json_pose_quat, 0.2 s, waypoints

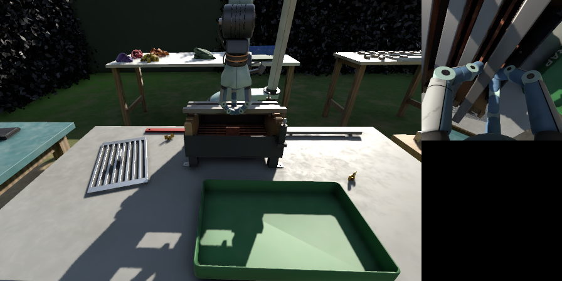R 363 -94 189, -14 2 -99, 98 -14 -14, 12, tips 0 -21 146, 6 9 141, -5 9 141. Base. Camera 996 -228 451, -86 8 -50, 10 99 -2
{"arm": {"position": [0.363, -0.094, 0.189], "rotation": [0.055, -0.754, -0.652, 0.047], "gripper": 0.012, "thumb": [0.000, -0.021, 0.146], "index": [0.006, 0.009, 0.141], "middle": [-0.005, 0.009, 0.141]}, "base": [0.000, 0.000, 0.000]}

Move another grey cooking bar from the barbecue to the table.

{"arm": {"position": [0.363, -0.094, 0.195], "rotation": [0.056, -0.754, -0.653, 0.047], "gripper": 0.000, "thumb": [0.000, 0.005, 0.132], "index": [-0.010, -0.006, 0.126], "middle": [0.011, -0.007, 0.126]}}
